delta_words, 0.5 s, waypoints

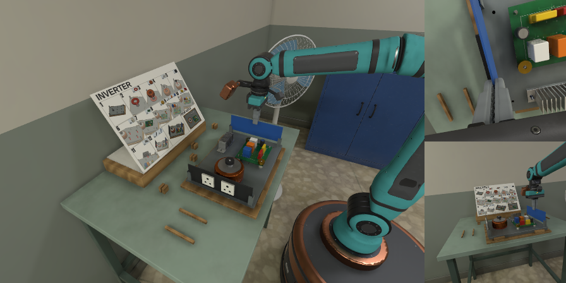R 178 440 769, 0 100 0, -48 0 -88, 2. Base. Camera 1385, -1 58 82, 100 1 0

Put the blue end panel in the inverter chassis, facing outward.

R down 15 close 2 B500500500
